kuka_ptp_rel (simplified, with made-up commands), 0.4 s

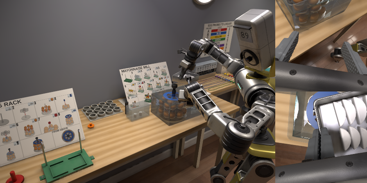R joints 118 40 -89 115 -82 101 98, 410 -154 1173, 31 -14 -94, -41 -91 0, 3. L joints 90 61 -79 125 -62 53 -29, 357 64 1122, 3 -76 -64, -100 -3 0, 80. Torso joints 453. Base. Camera 400 1079 1617, 20 -89 -41, -97 -22 0

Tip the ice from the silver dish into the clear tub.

R: PTP_REL {A1 -0.12, A2 -1.95, A3 -0.01, A4 -0.69, A5 0.12, A6 -0.07, A7 0.99}
R: GRIP(0.0)
L: PTP_REL {A1 -0.24, A2 0.22, A3 -0.03, A4 -0.02, A5 0.05, A6 -0.06, A7 -0.39}
SET_torso({t1 1.2})
